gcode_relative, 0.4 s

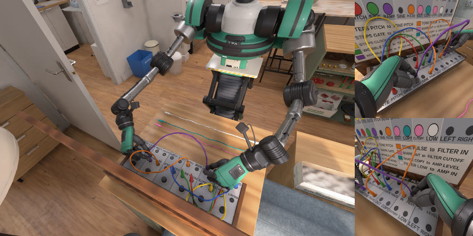R 678 -140 88, -9 65 -75, 99 16 2, 0, tips 17 37 125, 16 53 126, 6 44 63, -10 42 56, -22 41 51. L 630 84 89, -15 -63 -76, -97 24 -1, 0, tips 16 -38 125, 17 -55 126, 6 -46 63, -10 -42 56, -22 -42 51. Base. Camera 877 145 635, -57 -37 -73, -46 88 -8

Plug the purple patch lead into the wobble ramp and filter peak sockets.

T1 G91 G1 X0.3 Y-0.9 Z7.5
T2 G91 G1 X0.0 Y0.0 Z0.0 A0.0 B0.0 C0.0 S0.4
